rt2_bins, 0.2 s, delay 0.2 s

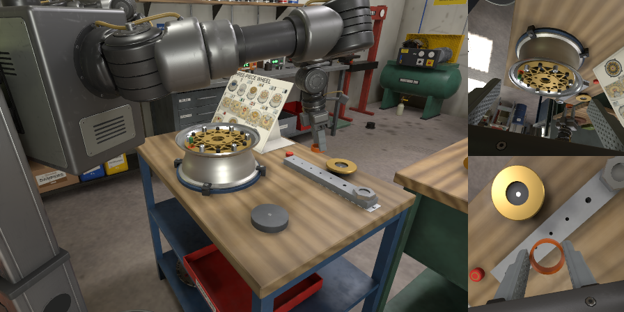R 559 -484 127, 13 -21 -97, -86 -51 -1, 42. L 535 109 306, -21 -60 -77, 94 -33 0, 110. Base. Camera -295 -621 477, 80 42 -43, 46 -89 -1

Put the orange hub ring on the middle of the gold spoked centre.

0 118 161 140 128 128 128 181 128 128 128 128 128 128 0 128 128 128
